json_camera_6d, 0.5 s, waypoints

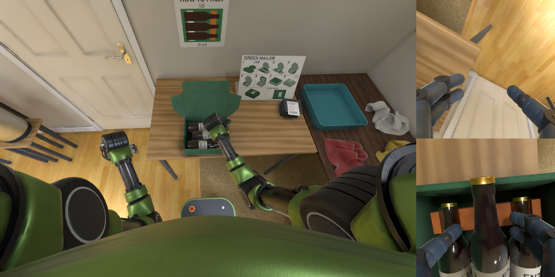R 64 -40 944, 20 43 88, 4 89 -45, 64, tips 0 -41 145, 12 40 147, -12 40 147. L -415 80 799, 0 17 99, -90 44 -7, 58, tips 0 38 146, 12 -37 147, -12 -37 147. Base. Camera 912, 2 -45 -89
{"right": {"position": [0.064, -0.040, 0.944], "rotation": [0.978, -0.123, -0.167, 0.036, 0.893, -0.448], "gripper": 0.064, "thumb": [0.000, -0.041, 0.145], "index": [0.012, 0.040, 0.147], "middle": [-0.012, 0.040, 0.147]}, "left": {"position": [-0.415, 0.080, 0.799], "rotation": [0.442, 0.885, -0.149, -0.897, 0.436, -0.071], "gripper": 0.058, "thumb": [0.000, 0.038, 0.146], "index": [0.012, -0.037, 0.147], "middle": [-0.012, -0.037, 0.147]}, "base": [0.000, 0.000, 0.000]}

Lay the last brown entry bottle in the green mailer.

{"right": {"position": [0.065, -0.038, 0.944], "rotation": [0.977, -0.126, -0.173, 0.036, 0.893, -0.449], "gripper": 0.055, "thumb": [0.000, -0.036, 0.145], "index": [0.012, 0.035, 0.147], "middle": [-0.012, 0.035, 0.147]}, "left": {"position": [-0.415, 0.080, 0.799], "rotation": [0.442, 0.885, -0.149, -0.897, 0.436, -0.071], "gripper": 0.058, "thumb": [0.000, 0.039, 0.145], "index": [0.012, -0.037, 0.147], "middle": [-0.012, -0.037, 0.147]}, "base": [0.000, 0.000, 0.000]}
